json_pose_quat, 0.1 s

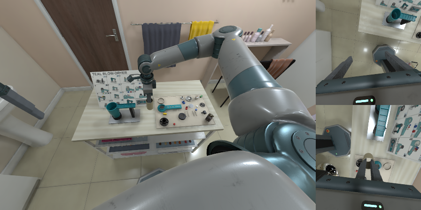R 548 -158 1055, -1 0 -100, 95 -33 0, 16. L 464 329 1276, 0 0 -100, 0 -100 0, 128. Base. Head -24 52. Camera 125 -30 1579, 56 -25 -79, -40 -91 0
{"right": {"position": [0.548, -0.158, 1.055], "rotation": [0.000, -0.814, -0.581, 0.003], "gripper": 0.016}, "left": {"position": [0.464, 0.329, 1.276], "rotation": [0.000, 1.000, 0.000, -0.001], "gripper": 0.128}, "base": [0.000, 0.000, 0.000], "head": [-0.416, 0.905]}

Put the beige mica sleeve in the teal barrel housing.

{"right": {"position": [0.578, -0.094, 1.070], "rotation": [0.001, -0.814, -0.581, 0.000], "gripper": 0.020}, "left": {"position": [0.463, 0.329, 1.275]}}
